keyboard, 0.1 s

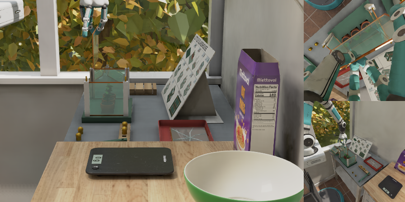R -210 279 1891, 1 100 0, 100 -1 1, 0, tips 0 -5 146, 89 -29 145, 6 7 146, -5 7 147, -89 -29 145. Base. Camera 594, 0 28 96, 100 -1 0

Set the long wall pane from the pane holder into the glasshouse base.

> a6 f5 s4 z25
